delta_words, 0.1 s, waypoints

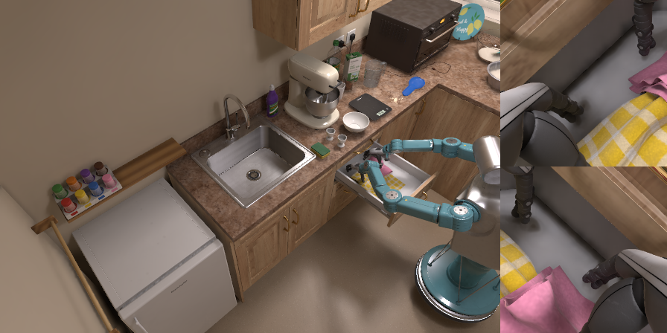R 675 1751 1528, -4 100 -6, -70 2 72, 96, tips 15 -12 123, 21 103 125, 4 106 125. L 554 1754 1430, 7 100 3, 57 -1 -82, 96, tips 15 13 123, 21 -106 124, 4 -106 125. Base. Camera 2399, -5 75 66, 100 6 0

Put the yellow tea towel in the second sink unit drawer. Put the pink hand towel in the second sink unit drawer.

R right 2 up 2t500500500i500502499m500500500 L up 2t500500501i500500500m500500500 B500500500
